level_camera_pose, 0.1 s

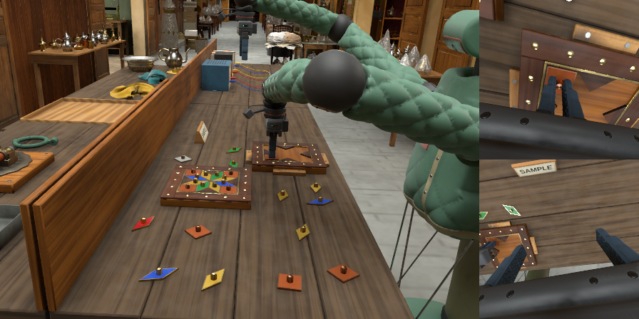R 20 187 1622, 0 100 0, -6 0 100, 110. L 118 455 1293, 0 100 0, 4 0 100, 11. Base. Camera 1318, 1 35 94, 100 -3 0
R505547655500600500494500600110 L530614573500600500504500600011 B500500500

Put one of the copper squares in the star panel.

L529614573500600500503500600000
